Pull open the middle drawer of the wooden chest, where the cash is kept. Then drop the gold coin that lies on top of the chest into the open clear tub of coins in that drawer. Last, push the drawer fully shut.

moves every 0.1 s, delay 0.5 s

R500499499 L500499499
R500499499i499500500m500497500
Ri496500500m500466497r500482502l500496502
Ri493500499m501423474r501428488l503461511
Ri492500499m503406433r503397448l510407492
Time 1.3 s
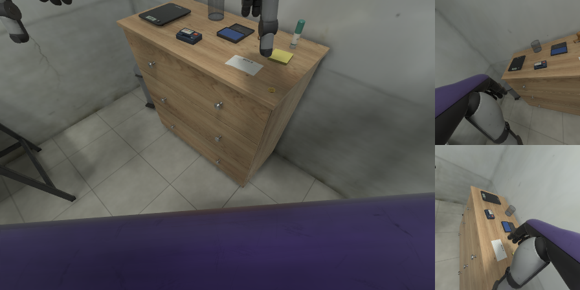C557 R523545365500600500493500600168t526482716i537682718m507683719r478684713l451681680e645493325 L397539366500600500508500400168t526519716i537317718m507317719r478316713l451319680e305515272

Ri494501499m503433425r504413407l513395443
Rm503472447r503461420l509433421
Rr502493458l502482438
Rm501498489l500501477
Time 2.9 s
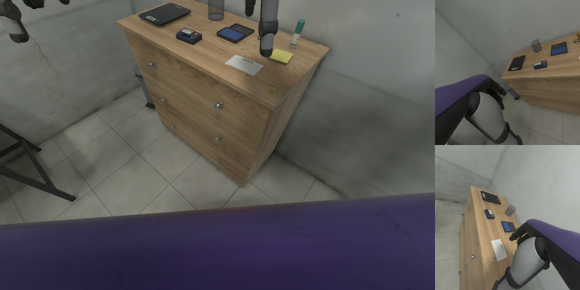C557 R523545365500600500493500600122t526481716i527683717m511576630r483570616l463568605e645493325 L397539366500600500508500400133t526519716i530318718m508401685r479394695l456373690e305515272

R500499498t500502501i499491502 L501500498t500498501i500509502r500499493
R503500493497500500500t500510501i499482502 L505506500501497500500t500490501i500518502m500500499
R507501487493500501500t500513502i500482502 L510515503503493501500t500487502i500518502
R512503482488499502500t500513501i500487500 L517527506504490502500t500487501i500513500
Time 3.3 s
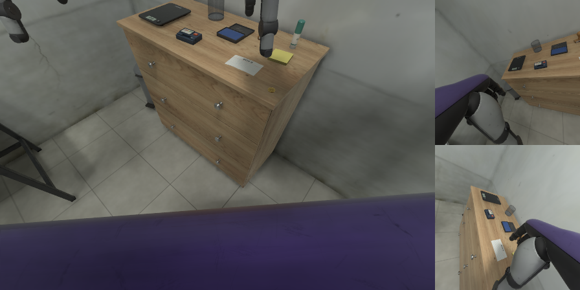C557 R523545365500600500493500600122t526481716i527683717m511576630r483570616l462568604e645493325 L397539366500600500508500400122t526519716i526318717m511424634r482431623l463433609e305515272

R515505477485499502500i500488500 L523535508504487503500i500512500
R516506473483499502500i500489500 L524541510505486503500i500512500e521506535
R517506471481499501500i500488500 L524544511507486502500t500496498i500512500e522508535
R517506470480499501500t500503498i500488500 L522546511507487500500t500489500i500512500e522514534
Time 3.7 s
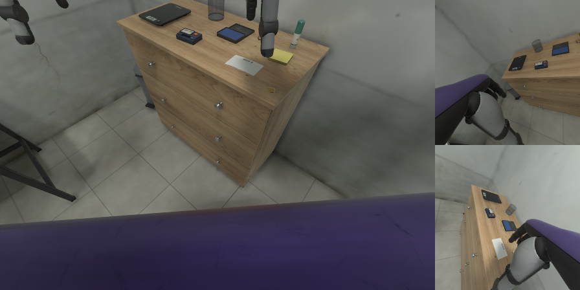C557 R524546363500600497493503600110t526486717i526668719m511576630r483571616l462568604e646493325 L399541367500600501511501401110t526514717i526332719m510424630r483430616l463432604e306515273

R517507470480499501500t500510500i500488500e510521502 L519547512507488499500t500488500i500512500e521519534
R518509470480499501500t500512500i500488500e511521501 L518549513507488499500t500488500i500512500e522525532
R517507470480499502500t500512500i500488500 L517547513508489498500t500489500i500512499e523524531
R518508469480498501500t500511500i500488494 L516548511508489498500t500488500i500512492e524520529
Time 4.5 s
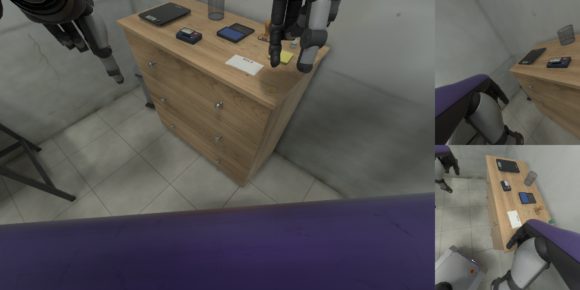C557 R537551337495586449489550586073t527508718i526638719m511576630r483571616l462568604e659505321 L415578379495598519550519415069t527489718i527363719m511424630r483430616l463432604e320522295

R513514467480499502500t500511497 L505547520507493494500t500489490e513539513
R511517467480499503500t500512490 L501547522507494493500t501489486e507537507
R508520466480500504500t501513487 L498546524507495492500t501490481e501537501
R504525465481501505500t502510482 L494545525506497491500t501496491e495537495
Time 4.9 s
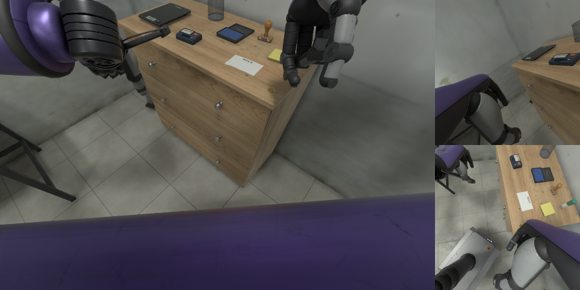C557 R545554322493567426486572567050t526521718i528620702m511576630r483571616l462568604e666514319 L422600386495595530564526428047t526475718i528380702m511424630r483430616l463432604e330529307

R500529464482502505500t501503490 L491543526506499490500t501498494e490535490
R495531467484502506500t501501493 L488540526506500489500t500499502i500502499r500499499e485538484
R491532470486503506500t500501501i500499499 L486534525506501489500t499502504i500501500
R487534471488505506500t499503503i500496498m500500498r500500497l501500498 L484532526506502489500t500499498i500499500
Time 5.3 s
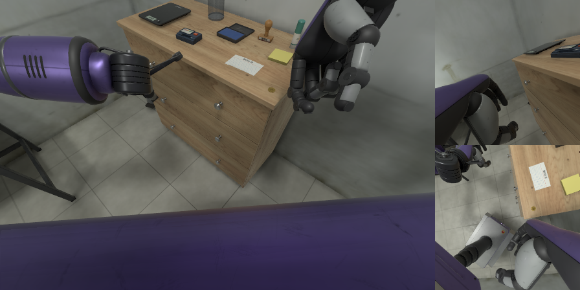C557 R550560307491543410482588544034t527537712i529619698m511576630r483571616l462568604e674525315 L424621396499592539574527438031t528459706i529381698m511424630r483430616l463432604e336543313

R481539471489506507500t500500502i500500499m500501500r499500500l501500500 L481534529506503488500i500499500e483524480
R476542473491507507500t501501496i500501500m500500501r500500501 L478536531505504488500t501498495e483523479
R472543476494509507500t501500495 L476537532506504487500e486524480
R470542479496510507500m500500501 L477534532506504487500e490524483
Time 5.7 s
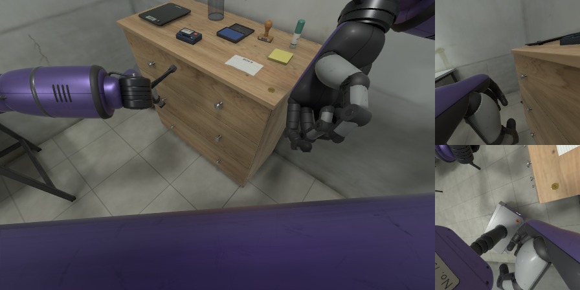C557 R549571292486517403474594521028t528543698i529619698m511576630r483571616l462568604e681539310 L421640408511588546578520441027t528456699i529381697m511424630r483430616l463432604e333558310

R469542482498511506500 L478531529506503488500e495524487
R466542486499511505500 L480528525505502490500e499522491
R465541488501511505500 L484521519505501492500e503521495
R465540489501512504500 L488512512504500495500
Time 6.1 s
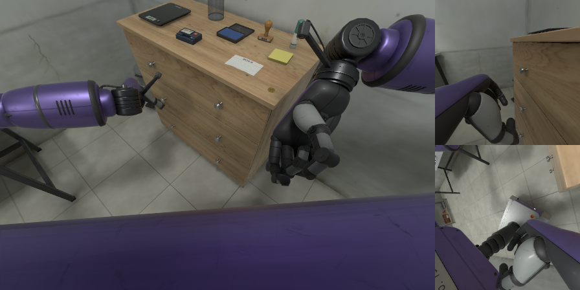C557 R539586280478499402465593507026t529545698i529619697m511576630r483570616l463568604e684554306 L415656422528583549578511439027t529455696i529381698m511424630r483429615l463432604e325567301

R465540491501514504500e495527496 L493504505
R465541493500515504500e495528494
R465541497500516503500e495530492
R466541501499518503500e495530490
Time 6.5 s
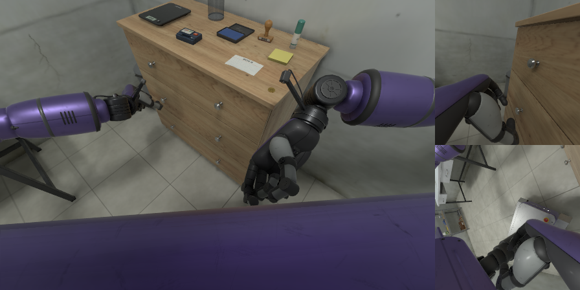C557 R524604273468489406455589505026t529545696i529619697m511576630r483571616l463568604e682568305 L409670435544573551575501434027t529455696i529381698m511424630r483429615l463432604e321575294

R467541505498520502500
R469539509497521501500
R472535513497521501500
R476531517496521500500
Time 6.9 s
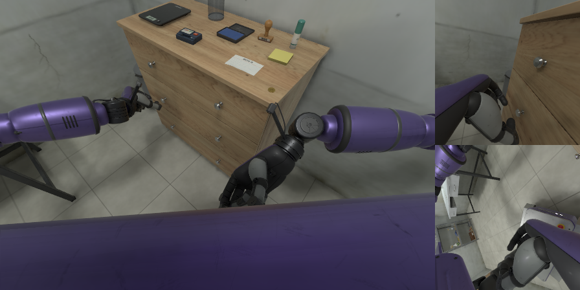C557 R507622271455484412448585511026t529545696i529619697m511576630r483571616l463568605e678582305 L407673437547571553575500434027t529455696i529381698m511424630r483429615l463432604e320578293

R480527521495521499500
R483522523494521498500
R486519525493521497500
R488516528493520497500
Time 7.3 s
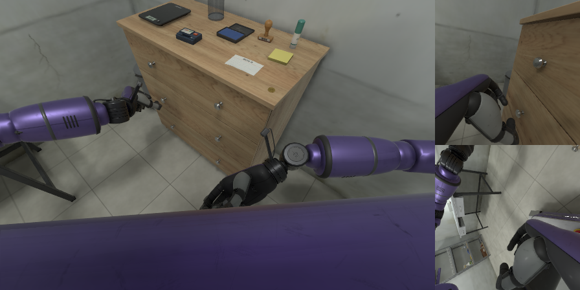C557 R491638275436475427446582520026t529545696i529619697m511576630r483571616l463568604e674598299 L407672438546571554576500435027t529455696i529381698m511424630r483429615l463432604e321578293

R491512530493519498500
R493510531492519498500
R494508532492519497500
R495506532492518497500e484484533
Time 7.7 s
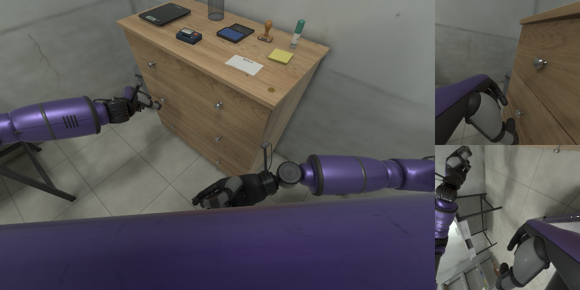C557 R481649286419469450451583527026t529545696i529619697m511576630r483571616l463568604e673610292 L407672438546571553576500435027t529455696i529381698m511424630r483429615l463432604e321578293

R496507532492517498500e485492523
R497508530492517498500e484500517
R497507529492517499500e484506512
R498508527492517500500e483511507
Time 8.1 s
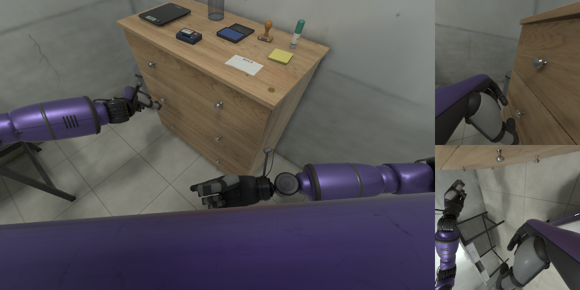C557 R476654302409466478460587530026t529545696i529619697m511576630r483571616l463568604e670612292 L407672438546571554576500435027t529455696i529381698m511424630r483429615l463432604e321578293

R499508527492518501500
R501509526492518501500
R501510523492518501500
R502510523493519502500
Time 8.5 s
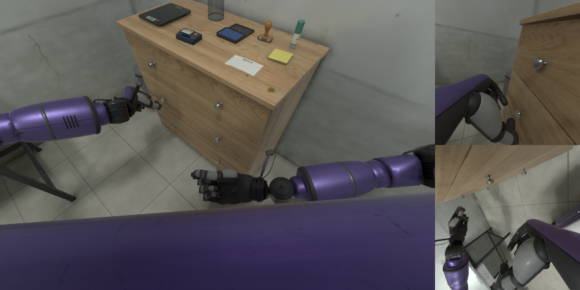C557 R475657318406467507470591529026t529545696i529619697m511576630r483571616l463568604e665610301 L407672438546571554576500435027t529455696i529381698m511424630r483429615l463432604e321578293

R504510521493519503500
R506511519493518504500
R507512518494518505500e479528486
R508512516495519505500e477528485
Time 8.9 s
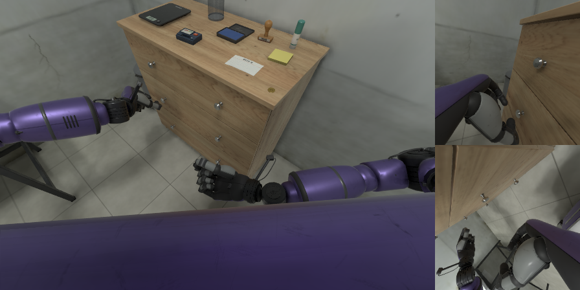C557 R475661332412468534476594526026t529545696i529619697m511576630r483571616l463568604e659616301 L407672438546571554576500435027t529455696i529381698m511424630r483429615l463432604e321578293

R511513514495519505500e477528482
R512514512495518506500e478528480
R513515511495518507500e477527480
R514514511496519507500e475525480
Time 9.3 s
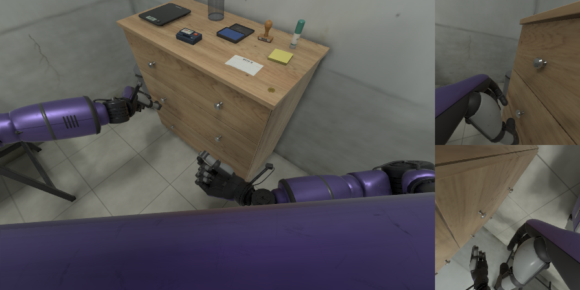C557 R478666343426468559478595522026t529545696i529619697m511576630r483571616l463568604e651627296 L407672438546571554576500435027t529455696i529381698m511424630r483429615l463432604e321578293

R514513511496519506500e474523482
R512514511496518506500
R511514511495516506500
R511511510496514505500
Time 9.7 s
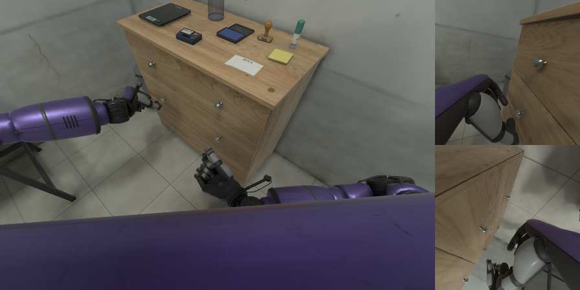C557 R485672352447468579476594522026t529545696i529619697m511576630r483571616l463568604e643639288 L407672438546571554576500435027t529455696i529381698m511424630r483429615l463432604e321578293

R509508508497511504500
R505505504498508503500e485506498
R502502501498504501500e492502502
hold
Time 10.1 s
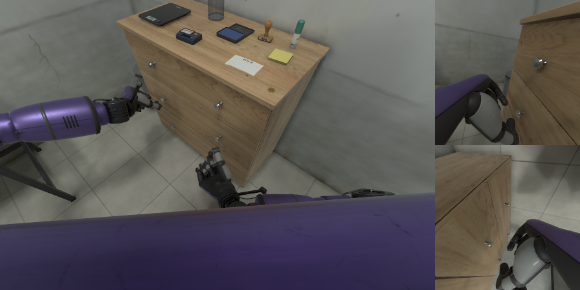C557 R492679358473469591473593524026t529545696i529619697m511576630r483571616l463568604e633649280 L407672438546571553576500435027t529455696i529381698m511424630r483429615l463432604e321578293

R500499500
hold
hold
hold
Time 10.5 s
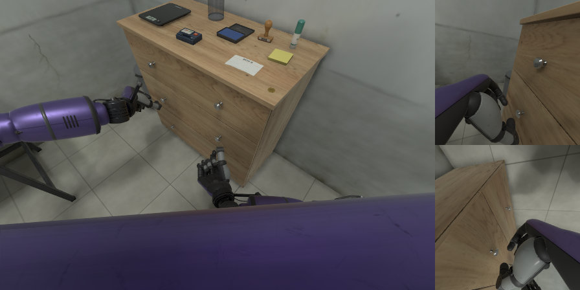C557 R497682361488470595472592526026t529545696i529619697m511576630r483571616l463568604e625654275 L407672438546571554576500435027t529455696i529381698m511424630r483429615l463432604e321578293

R500499498 L501498499
hold
hold
L500498499
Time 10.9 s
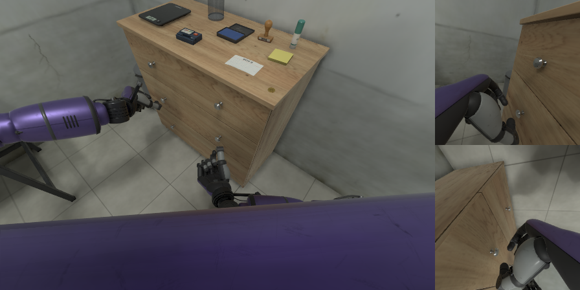C557 R497682361488471595472593524026t529545696i529619697m511576630r483571616l463568604e625654275 L407672438546571554576500435027t529455696i529381698m511424630r483429615l463432604e321578293

hold
R500498500 L500499500
R499500507 L502506505
R498502516 L504514511
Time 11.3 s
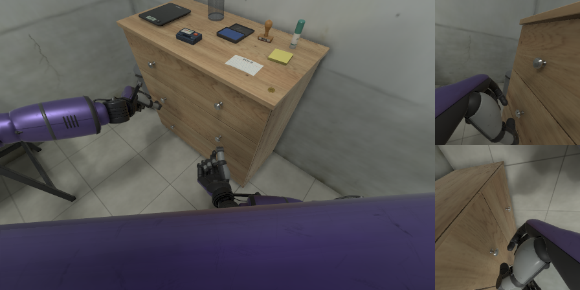C557 R497682361488471595472593524026t529545696i529619697m511576630r483571616l463568604e625654275 L407672438546571554576500435027t529455696i529381698m511424630r483429615l463432604e321578293

R497505526e494496515 L505522517e524516518
R498505531e494493518 L506527522e529519521
R501504531e497492517 L508526523e532521521
R504503528e501492515 L510522522e533520521
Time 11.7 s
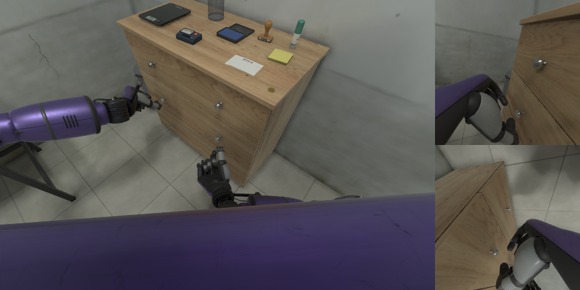C557 R496682362488471595472593524026t529545696i529619697m511576630r483571616l463568604e625654275 L407672438546571554576500435027t529455696i529381698m511424630r483429615l463432604e321578293

R507502521e505492512 L510512518e530515519
R509501515e507493509 L511505514
R509499511e508493507 L510500511
R509499509e506494506 L509499510
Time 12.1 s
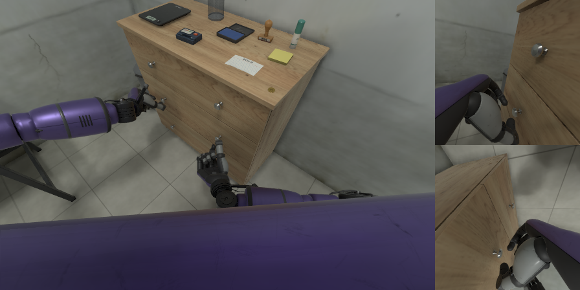C557 R495684373489470595472592526026t529545696i529619697m511576630r483571616l463568604e622653279 L410683447547571552575499434027t529455696i529381698m511424630r483429615l463432604e328583298

R506499505 L505499506
hold
hold
L503498501i500500501
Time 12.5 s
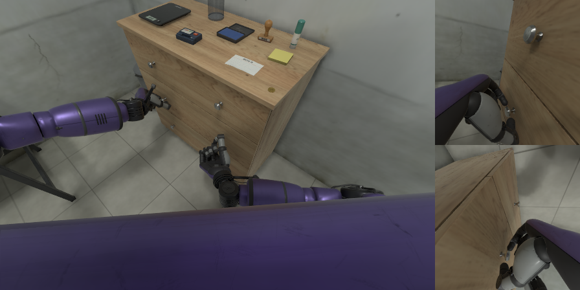C557 R498685382489471595472593525026t529545696i529619697m511576630r483571616l463568604e624650284 L414688455547571553575500434027t529455696i529381698m511424630r483429615l463432604e337587304

R501499501t502503501i500496501 L502498500t502496501i500503501
Rt502504500 Lt502495501i500504501
Ri501495500 Lt502495500i501505500
Ri501494500 Lt502496500i501506500
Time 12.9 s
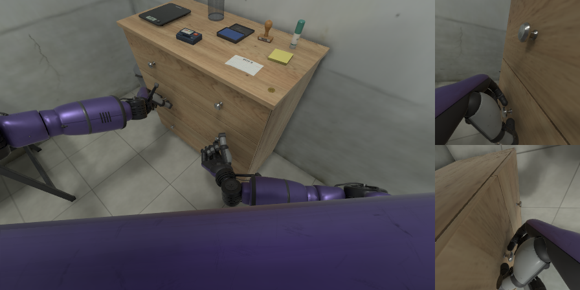C557 R500685384488471595472593524026t527545695i529619697m511576630r483571616l463568604e626649284 L415689457546571553576500435027t527455695i529381697m511424630r483429615l463432604e340588306

Rt502506500 Lt502494500
Ri500494499 Li500505500
Ri501494499 Lt501496500i500506500
Rt501503500i501494499 Lt501502500i501506500
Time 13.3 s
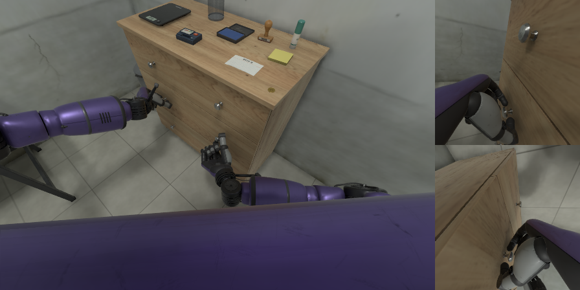C557 R500685384488472595472593524023t528548696i529617698m511576630r483571616l463568604e626649284 L415688457546571554576500435023t528452696i529383698m511424630r483429615l463432604e340588306

Ri500499499 L503499501i501506500
Rt501502500 Li501507499
Rt501503500
Li501507499
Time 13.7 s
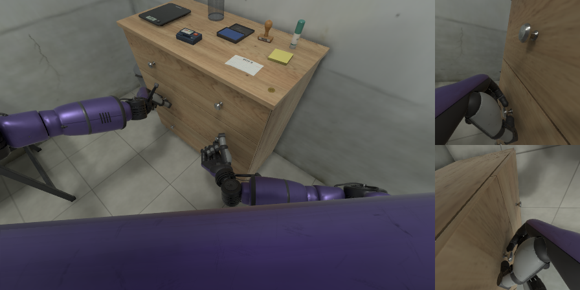C557 R500685384488472595471593524016t528552695i529613698m511576630r483571616l463568604e626649284 L415688457546571554576500435017t528448696i529386698m511424629r483429615l463432604e340588306

R502500501
Rt501503500i500500501 Li501506500
Rt501501499i500497499m500500499r500500499l500500499 Li501506500
Rt502508497i502490496m500500495r500500495l500501496 Li501506499
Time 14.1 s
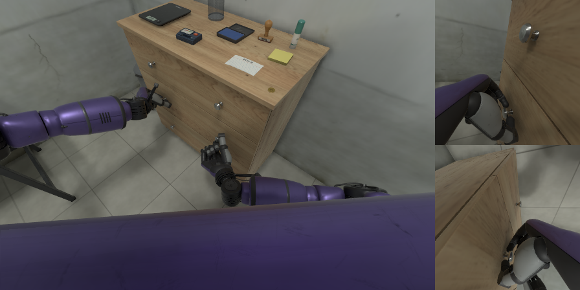C557 R500685384488472595471593524014t528555695i529613698m511576630r483571616l463568604e626649284 L415688457546571554576500435017t529450696i530390699m511424629r483429615l463432604e340588306

Rt503515495i503483493m500499494l501501495 Lt501491498i501507496m500500498r500500498l500499498
Rt503516495i503483493m500499494r500500495l502501496 Lt501484495i502513493m500500495r500500495l501499496
R501499500t503516495m500500494r500500495l501501496 Lt502479493i503519490m500501494r500500495l501499495
R499499496t503516495i503484494m500500494r500501495l501501496 L501498496t502481494m500500494r500500495l501499496
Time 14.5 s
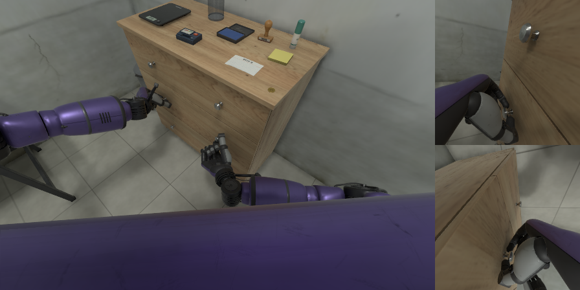C557 R500685384488471595471593524012t528556695i529613698m511576630r483571616l463568604e626649284 L415688457545571554576500435016t529451696i530393699m511424629r483429615l463432604e340588306

R495500492m500500495r499501495l500501496 L497498492i503519492m500500494r500500495l501499496
R492500489i503483493m500500495r499501495l500501496 L493498488m500500495r500499495l501499496
R488500485t502516494m500500495r499501495l500501496 L490499485m500500495r500499495l500499496
R485499480m500500495r500501495l500501496e486506498 L486499481i504520490m500500495r499499495l500499496
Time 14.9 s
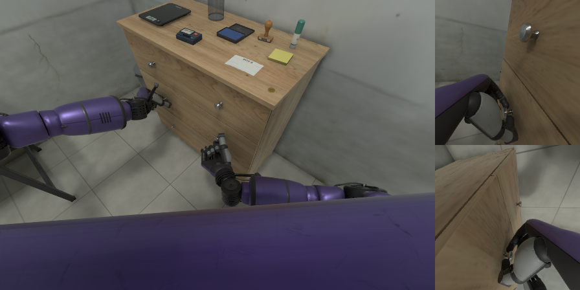C557 R500685384488472595471593524009t528557694i530610697m511575623r483570610l463570599e626649284 L415689457546571554576500435012t529448695i530394698m511424626r483429612l463431601e340588306

R482499477m500501496r500501496l500501496e483508497 L482499477m500500495r499499495l500499496
R478500473m500502497r500502497l500501497e480510493 L479500474m500499495r499499495l500499496
R476500470e477511491 L477500471500500499500
R473500467m500502498r499503499e475512489 L474499468m500498497r500498498l500499498e478510473
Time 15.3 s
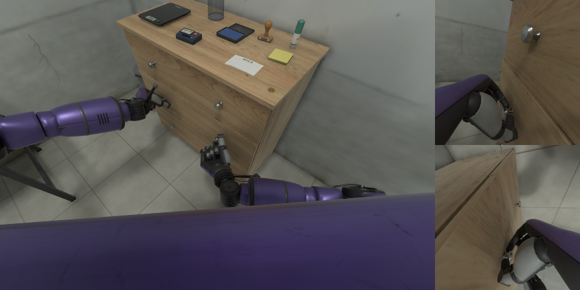C557 R498685382488471595472593525009t530558695i531610697m511576616r483571604l462571594e625650283 L414688455546571553576501434011t530446695i530393699m511424619r483429606l463430596e338588305

R471500465e473512488 L472499466
R470500463e471512487 L471499464m500498499r500497499l500499499
R469500463e470511486 L470500464
R469500462e470511485 L470500463
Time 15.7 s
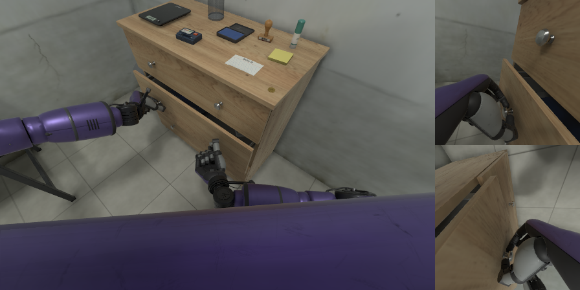C557 R491685374488471595472593525009t530558695i531610697m511577611r483573599l462573589e619653282 L407688446546571554576501435011t530445695i531393699m511424612r483428600l462428591e331587299

R469500462e470510484 L470499463
R469500462e469510484 L470499463r499499499
R469500462e469508484 L469500464
R469499463e470507484 L470500464
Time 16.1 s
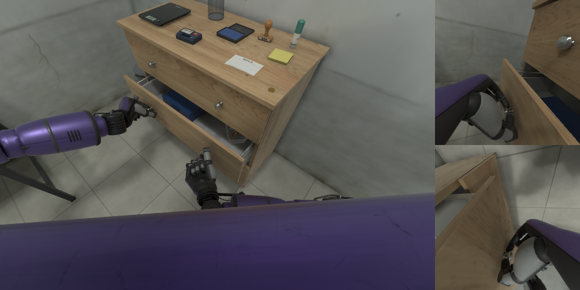C557 R480685361488471595473593525010t530558695i531609697m511579609r482575598l461573589e609657277 L395688433545571554576501435012t530445695i531393699m511421610r483426599l461427589e319588286

R470500464e471506484 L471500465
R472500466e473505484 L472500467
R474500469e475504485 L475500470
R477499472e478503487 L477499473
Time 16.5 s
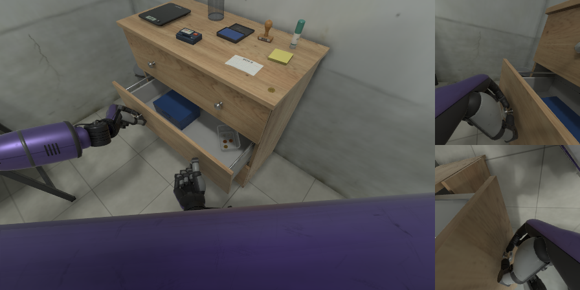C557 R468685347489471595473593525010t530558695i531609697m511579609r482575598l461573589e597662270 L383688419546571554576501435012t530445695i531393699m511421610r482425598l461427589e309585273

R479499475e481502489 L480499476
R483500479e484501491 L484500480i503521489
R486500482e487501493 L486500483
R488499485e489501494 L488500485
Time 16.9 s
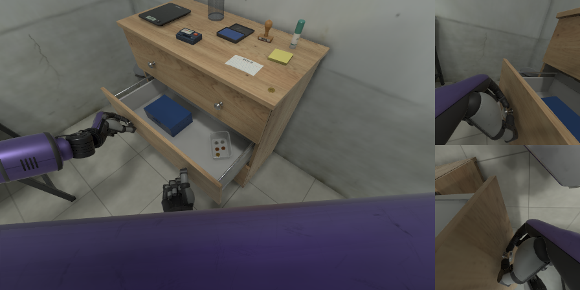C557 R457685334489471595473593526010t530557695i531609697m511579609r482575598l461573589e585664263 L372688407546571554576501435012t530445695i531393699m511421610r482425598l461427589e301581260

R489499486e491501495 L489500486
R492499489
L496500494
hold
